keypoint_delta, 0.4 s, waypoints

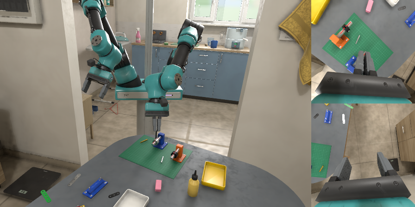R -257 313 847, -32 78 -54, -95 -24 22, 69. L 22 421 743, 3 86 -51, -100 0 -7, 4. Camera 536, 2 39 92, 100 -4 0

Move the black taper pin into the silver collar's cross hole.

R500500500 L500508500504499500495499500
